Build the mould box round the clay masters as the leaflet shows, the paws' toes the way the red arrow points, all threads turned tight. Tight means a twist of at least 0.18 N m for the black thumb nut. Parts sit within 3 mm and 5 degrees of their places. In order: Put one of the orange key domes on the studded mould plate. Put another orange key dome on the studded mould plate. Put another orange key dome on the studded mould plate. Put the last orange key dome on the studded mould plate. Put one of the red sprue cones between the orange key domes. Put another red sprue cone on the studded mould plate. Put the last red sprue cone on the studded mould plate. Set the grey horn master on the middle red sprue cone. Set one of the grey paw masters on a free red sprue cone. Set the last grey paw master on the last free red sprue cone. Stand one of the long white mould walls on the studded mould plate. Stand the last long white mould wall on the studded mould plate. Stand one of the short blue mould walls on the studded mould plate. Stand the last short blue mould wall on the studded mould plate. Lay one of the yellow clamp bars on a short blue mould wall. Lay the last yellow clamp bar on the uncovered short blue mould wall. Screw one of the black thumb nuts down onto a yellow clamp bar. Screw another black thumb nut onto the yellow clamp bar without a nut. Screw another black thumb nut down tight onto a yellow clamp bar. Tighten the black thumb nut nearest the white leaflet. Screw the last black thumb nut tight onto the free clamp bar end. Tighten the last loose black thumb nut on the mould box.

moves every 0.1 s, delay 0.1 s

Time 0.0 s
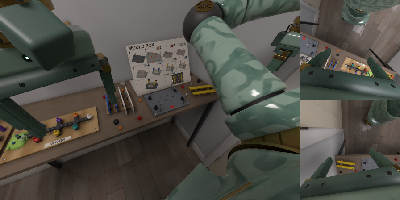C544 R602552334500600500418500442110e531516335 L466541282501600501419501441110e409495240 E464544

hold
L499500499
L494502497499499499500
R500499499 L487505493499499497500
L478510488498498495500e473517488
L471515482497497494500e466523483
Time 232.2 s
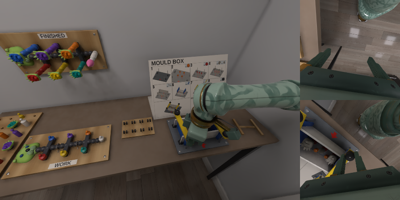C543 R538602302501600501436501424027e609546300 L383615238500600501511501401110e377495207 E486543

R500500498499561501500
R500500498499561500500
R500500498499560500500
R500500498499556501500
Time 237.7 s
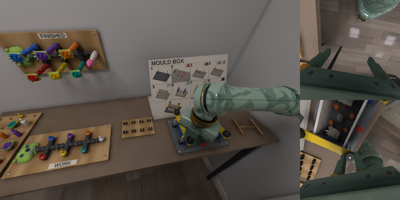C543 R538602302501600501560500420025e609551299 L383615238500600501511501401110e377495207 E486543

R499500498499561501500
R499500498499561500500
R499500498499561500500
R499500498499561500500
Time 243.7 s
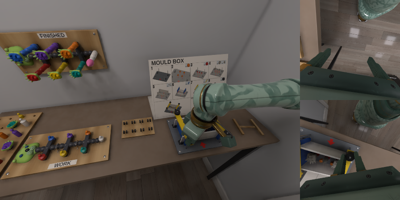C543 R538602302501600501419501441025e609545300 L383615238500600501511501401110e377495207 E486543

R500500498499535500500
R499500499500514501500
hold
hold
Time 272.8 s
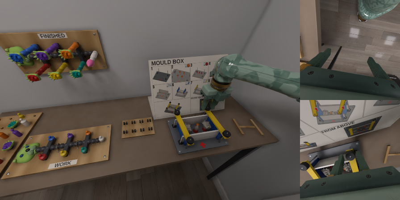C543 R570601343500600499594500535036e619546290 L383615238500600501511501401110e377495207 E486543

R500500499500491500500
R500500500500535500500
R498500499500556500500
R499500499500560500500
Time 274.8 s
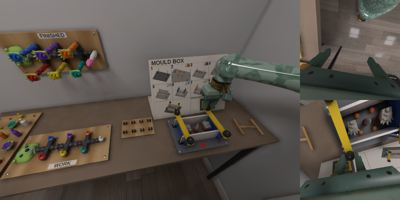C543 R570601343501600500401501514025e618539290 L383615238500600501511501401110e377495207 E486543

R499500498500560500500e499494501
R499500498500561500500
R499500498500561500500
R499500498500557501500
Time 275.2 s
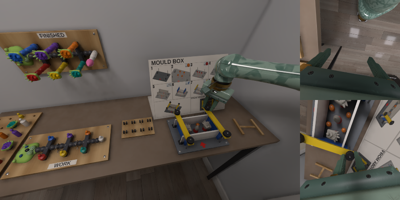C543 R570601343501600500449500586025e618536290 L383615237500600501511501401110e377495207 E486543

R499500498500536501500
hold
hold
R498499499500501500500
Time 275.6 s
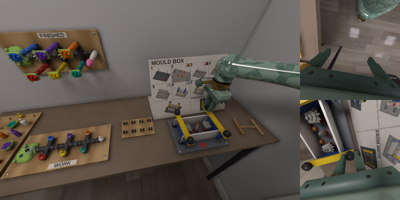C543 R570601343501600500489500599025e618536290 L383615237500600501511501401110e377495207 E486543

hold
hold
R500499499500500500500
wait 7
R500499499500496500511
R499499499500476501500
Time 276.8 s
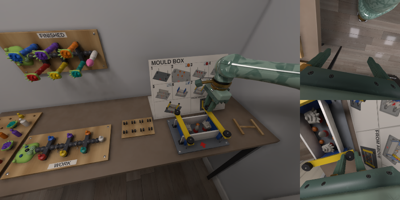C543 R570601343501600500488500599025e618536291 L383615237500600501511501401110e378495207 E486543

R498499499500453501500
R499500499500443500500
R500500499500441500500
R501500499500440500500
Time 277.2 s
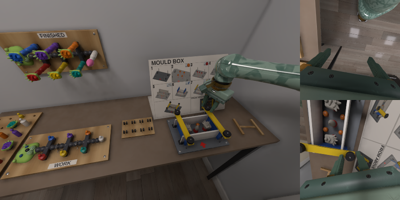C543 R570601343500600500436500577036e619538290 L383615238500600501511501401110e378495207 E486543

R500500500500440500500
R500500500501441500500
R500500500501441500500e501501499
R500500499500440500500
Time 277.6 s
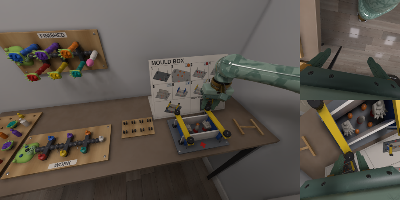C543 R570601343500600500400500498036e619540290 L383615238500600501511501401110e378495207 E486543

R500499500500440500500
R500499500500441500500
R501500499501441500500
R500500499501440500500
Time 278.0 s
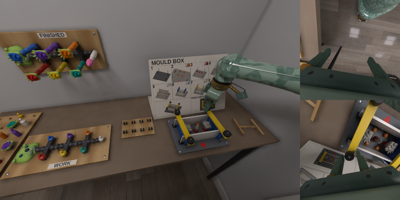C543 R570601343500600500439500421036e619541290 L383615237500600501511501401110e378494207 E486543

R500499500500440500500
R500499500500441500500
R500500500500441500500e500501500
R500500499501441500500
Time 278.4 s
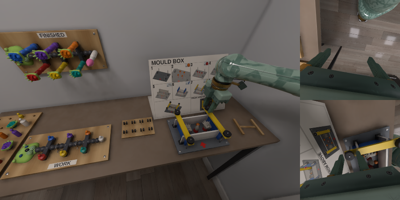C543 R570601342499600500535500406036e619543290 L383615237500600501511501401110e378494207 E486543

R500500500501440500500
R501500500500440500500
R500500500500441500500
R500499499501441500500
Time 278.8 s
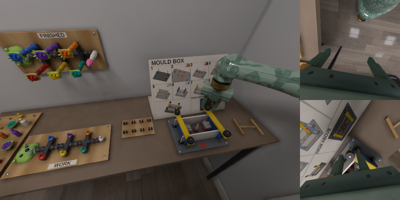C543 R570601343500600499595500469036e619545290 L383615237500600501511501401110e378495207 E486543

R500499499501440500500
R500500499500440500500e500501500
R500500500500449500463
R500500500500491500500
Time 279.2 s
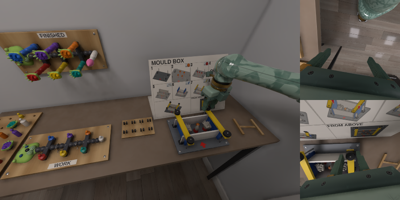C543 R570601342500600499589500545036e619546290 L383615238500600501511501401110e378495207 E486543

R500500499500535500500
R499500499500555500500
R499500499500560500500
R499500499500561500500
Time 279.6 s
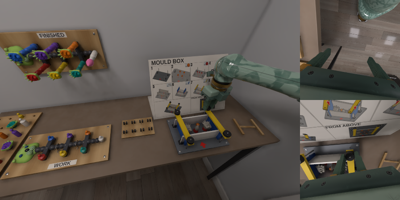C543 R570601343501600500600500509027e619545290 L383615237500600501511501401110e378494207 E486543

R499500499500561500500
R499500499500561500500
R499500499500561500500e500493500
R499500499499561500500
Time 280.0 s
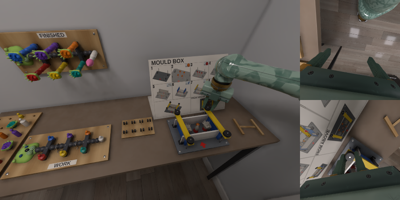C543 R570601343500600500569500428027e619544290 L383615237500600501511501401110e377495207 E486543

R499500499499561500500
R499500499499561500500
R499500499499561500500
R499500499499561500500
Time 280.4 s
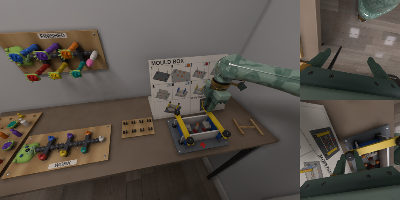C543 R570601343500600500486500401027e619542290 L383615238500600501511501401110e377495207 E486543

R499500499499560500500
R499500498500560500500
R499500498500561500500e500493500
R499500498500561500500
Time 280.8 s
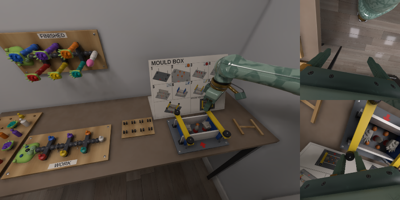C543 R570601343501600500414501449027e619540290 L383615238500600501511501401110e377495207 E486543

R499500498500561500500
R499500498500561500500
R499500498500561500500
R499500498500560500500
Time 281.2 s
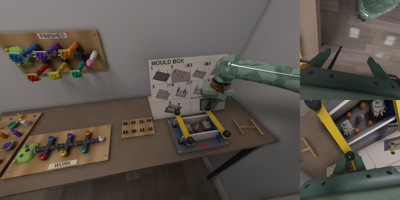C543 R570602343501600500403501525027e619539290 L383615238500600501511501401110e377495207 E486543

R499500498500560501500
R499500499500561501500e499493501
R499500499500557501500
R499500499500536500500
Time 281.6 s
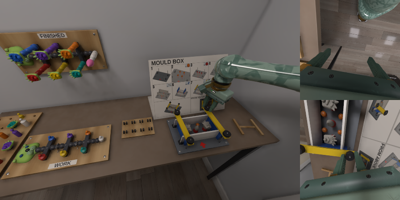C543 R570601343501600500458500591027e618537291 L383615238500600501511501401110e377495207 E486543

R499500499500514500500
hold
hold
R500499500500500500500
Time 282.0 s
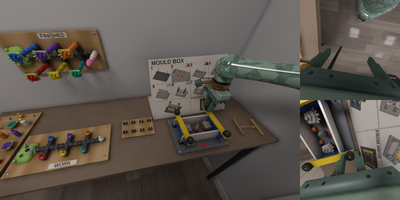C543 R570601343501600500489500599027e618536291 L383615238500600501511501401110e377495207 E486543

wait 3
R499500499500476501510
R499500499500451501500
R499500499500441500500
R499500499500440500500
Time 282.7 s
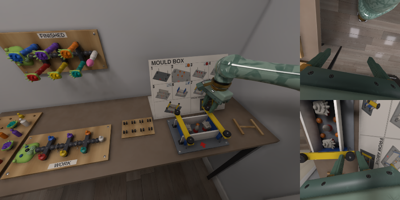C543 R570601343500600500455500589037e618537291 L383615238500600501511501401110e377495207 E486543

R500500499500440500500
R501499500501441500500
R500499500501441500500
R500500499500441500500e500501500
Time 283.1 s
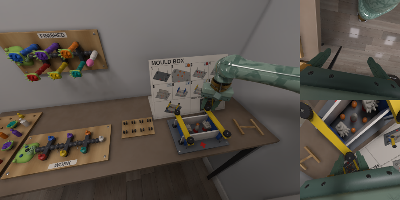C543 R570601343500600501400500509037e619540290 L383615238500600501511501401110e377495207 E486543

R500500499500440500500
R500500500500440500500
R500500500500441500500
R500499500501441500500
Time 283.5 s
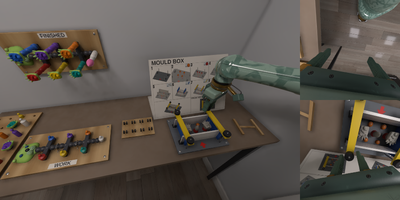C543 R570601343500600500423500436037e619541290 L383615238500600501511501401110e377495207 E486543

R500499499501440500500
R501500499500440500500
R500500500500441500500e499501501
R500500500500441500500
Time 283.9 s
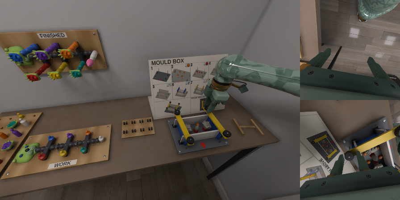C543 R570601343499600500502500400037e619543290 L383615238500600501511501401110e377495207 E486543

R500499500501440500500
R500500499501440500500
R500499500500441500500
R500499500500441500500
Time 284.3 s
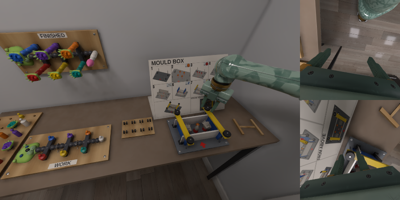C543 R570602343500600500579500439037e619545290 L383615238500600501511501401110e377495207 E486543

R500500500500440500500
R500500499501440500500e500502500
R500500499501441501500
R500499500500449500463
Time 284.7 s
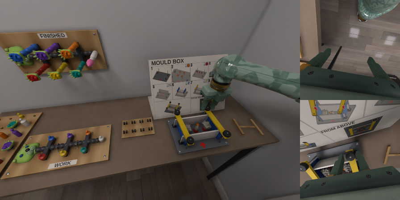C543 R570601343500600500594500535037e619546290 L383615238500600501511501401110e378495207 E486543

R500499500500489500500
R500500500500532500500
R499500499500553500500
R499500499500557500500
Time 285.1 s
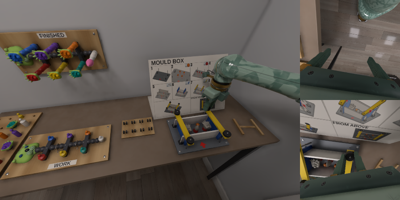C543 R570601343501600500594499533025e618546290 L383615238500600501511501401110e377495207 E486543

R499500499500558500500
R499500499500558500500e500492501
R499500499500558500500
R499500499500558500500
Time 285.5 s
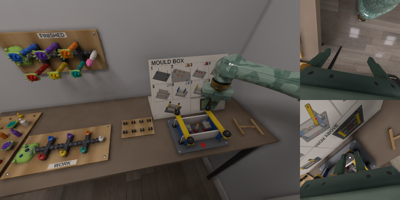C543 R570601343500600500592500461025e619544290 L383615237500600501511501401110e378494207 E486543

R499500499500558500500
R499500499500557500500
R499500499499557500500
R499500499499558500500
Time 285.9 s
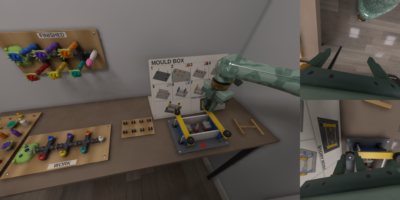C543 R570601343500600500522500402025e619542290 L383614237500600501511501401110e378494207 E486543

R499500499500558500500
R499500499500558500500
R499500499500558500500
R499500499500558500500e499493501
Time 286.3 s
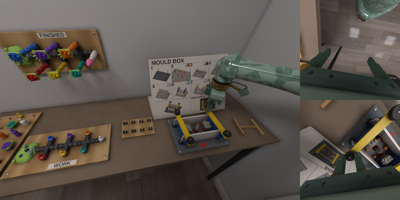C543 R570601343500600500441500419026e619541290 L383614237500600501511501401110e378494207 E486543

R500500498499559500500
R499500498500559501500
R499500498500559500500
R499500498500559500500
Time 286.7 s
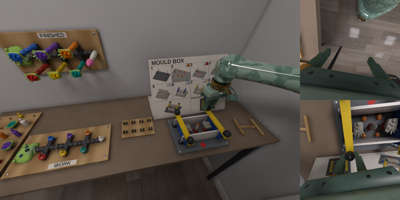C543 R570602343501600500400501490027e618539290 L383615237500600501511501401110e377494207 E486543

R499499499500559500500
R499499500500554501500
R500499500500534500500
R500499500500513500500
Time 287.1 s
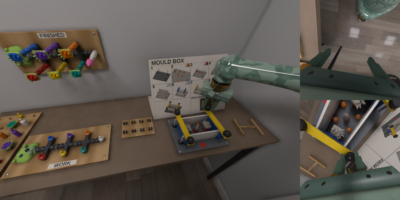C543 R570602343500600500419501559026e619538290 L383615237500600501511501401110e378494207 E486543

hold
hold
R500500500500501500515
hold
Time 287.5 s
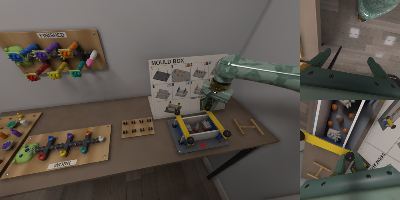C543 R570602343501600500426501567025e618538291 L383615237500600501511501401110e378494207 E486543

hold
hold
R500495499500487500500
R500488499500464500500
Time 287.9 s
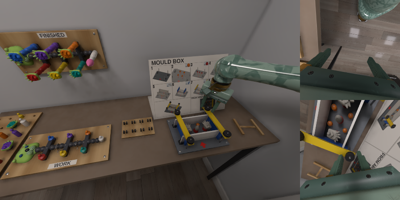C543 R570601343501600499425501566041e618538291 L383615237500600501511501401110e378494207 E486543

R500484498500448500500e503496496
R501485494501443500500e504498495
R502490490500442500500e506500493
R503496486500442500500e507503491
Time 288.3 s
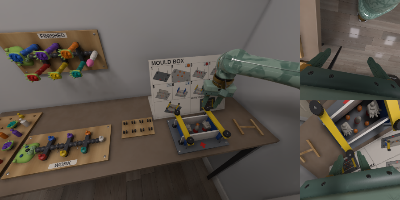C543 R570595341500600501400501496041e620538289 L383615237500600501511501401110e378494207 E486543

R503498485500442500500
R503500482500443500500
R503500481500442500500
R503500481500442500500
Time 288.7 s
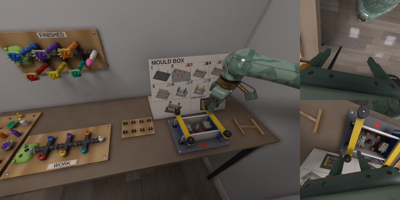C543 R571595335500600501430501428041e623539285 L383614237500600501511501401110e378494207 E486543

R503500480500443500500
R504500479500443500500
R504499479500442500500
R504499479500442500500
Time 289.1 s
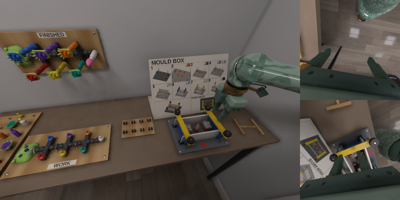C543 R573595325499600501521501402041e628541276 L383614237500600501511501401110e378494207 E486543

R503500479500442500500
R503500480500442500500
R504500481500442500500
R504500481500442500500
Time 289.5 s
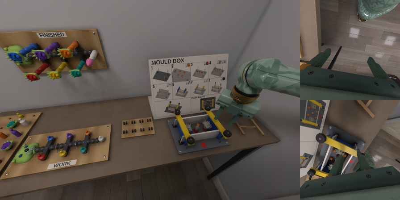C543 R574595316499600500588501453041e631541270 L383614237500600501511501401110e378494207 E486543

R503500483500443500500
R502500484500443500500
R502502487500442500500
R502508491500442500500
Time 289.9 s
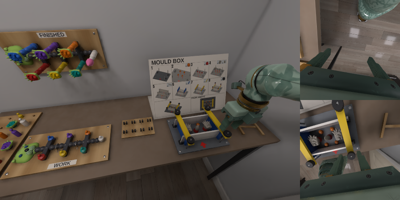C543 R575595309500600500593500537041e633540264 L383614237500600501511501401110e378494207 E486543

R501512495500442500500
R501513499500442500500
R501510500500455500500
R500505500500479500500
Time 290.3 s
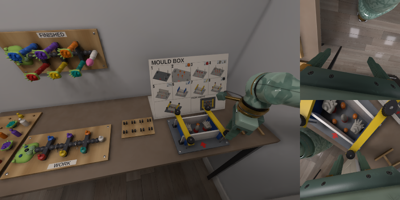C543 R576599308500600499541500591041e633541264 L383614237500600501511501401110e378494207 E486543

hold
hold
R500499500501500500460
hold
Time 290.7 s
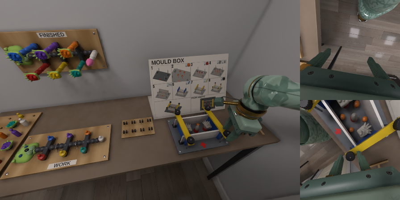C543 R576601308501600499523500597036e633541264 L383614237500600501511501401110e378494207 E486543

hold
hold
R500500499500504500500
R500500499500523500500
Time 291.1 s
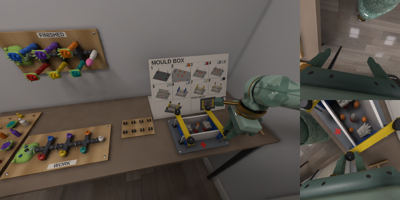C543 R576601308501600500524500597026e633541264 L383614237500600501511501401110e378494207 E486543

R500500499500543500500
R500500499500553500500
R500500498500555500500
R500500498500555500500
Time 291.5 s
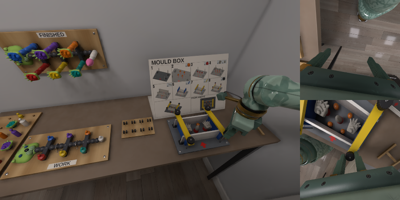C543 R576601308501600500570500572026e633541264 L383614237500600501511501401110e378494207 E486543

R499500498499555500500
R499500498499555500500
R499500498499555500500
R499500498499555500500
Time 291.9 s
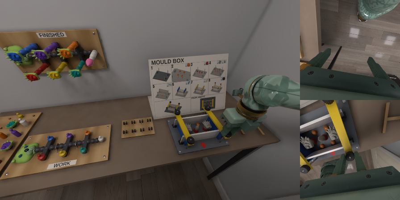C543 R576601308500600500600500498026e633540264 L383614237500600501511501401110e378494207 E486543

R499500498499555500500
R498500498499555500500
R498500498499555500500
R498500498499555500500
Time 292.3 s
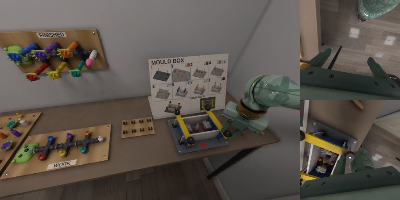C543 R576601308500600500558500419026e633540264 L383614237500600501511501401110e378494207 E486543

R498500498499555500500
R498500498499555500500
R498500499499555500500
R497500499499555500500
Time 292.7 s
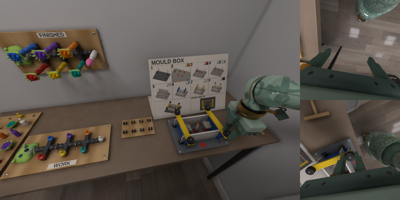C543 R576601308501600500490500400026e633540263 L383614237500600501511501401110e378494207 E486543

R497500499499555500500
R498500499500555501500
R498500500500555501500
R498500500500555501500
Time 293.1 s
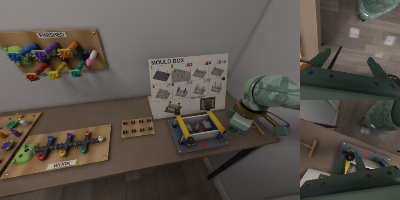C543 R576601308501600500415501448026e633540264 L383614237500600501511501401110e378494207 E486543

R498500500500555500500
R498500500500555500500
R499500499500551501500
R498500499500533501500
